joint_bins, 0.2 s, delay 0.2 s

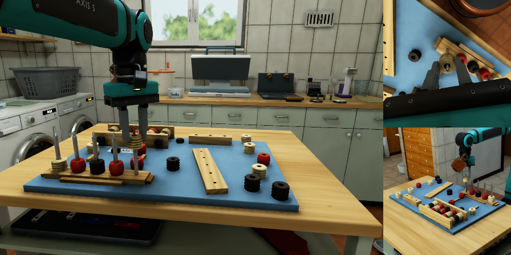R joints 7 -16 109 0 87 -49, 491 -56 1015, 0 0 -100, -67 74 0, 31. Camera -37 -218 1180, 96 6 -26, 6 -100 0

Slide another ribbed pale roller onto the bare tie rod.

128 128 132 128 124 128 49
